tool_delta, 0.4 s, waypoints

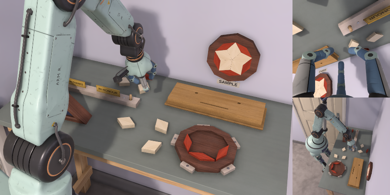R 0 638 960, 20 91 36, -21 -32 92, 44, tips 0 -30 146, 26 14 147, -26 15 146. Base. Camera 1621, 1 59 80, 100 -1 0

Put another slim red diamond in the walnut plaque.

R620597500493513529501i500500500m500500500 B500500500
